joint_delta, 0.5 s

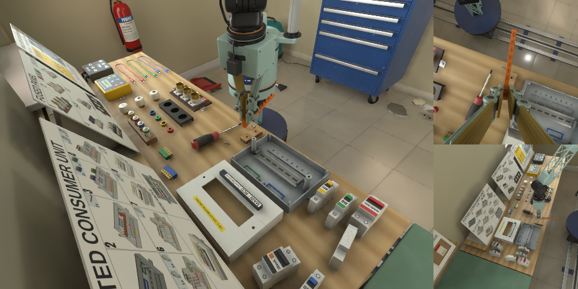R joints -20 36 104 0 45 35, 714 244 100, -8 -4 -100, 25 97 -6, 10. Torso joints 41. Base. Camera 1275 465 534, -63 -39 -67, -44 89 -10

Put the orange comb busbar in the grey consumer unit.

R475522458484521937490
